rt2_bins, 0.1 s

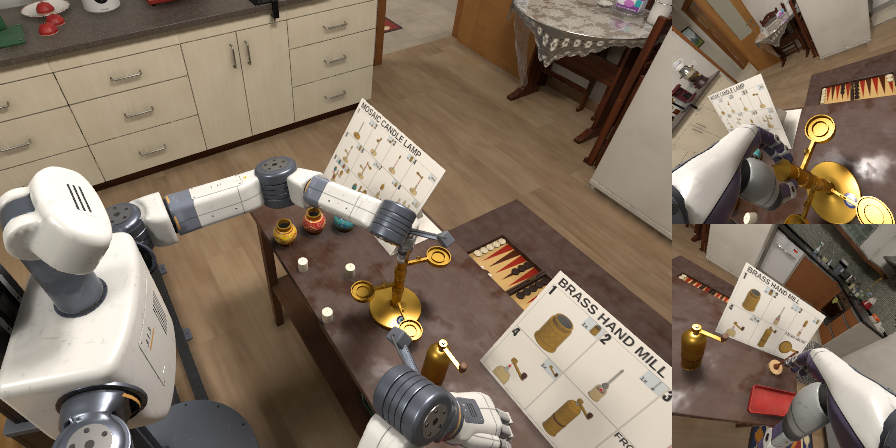R 600 -291 311, 0 0 -100, 100 0 0, 96, tips 15 -12 123, 21 106 124, 4 106 125, -13 107 122, -28 104 102. L 659 131 235, 0 0 -100, -54 -84 0, 22, tips 15 -28 124, 24 -64 125, 6 -66 125, -10 -40 66, -22 -39 59. Base. Camera 360 -503 1044, 15 68 -72, 98 -21 0

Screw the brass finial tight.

0 128 128 128 128 128 128 0 128 128 128 128 128 128 128 128 128 128 128 128 128 128 128 128 128 128 128 128 128 204 128 128 128 128 128 128 128 130 128 128 128 128 128 128 128 128 128 128
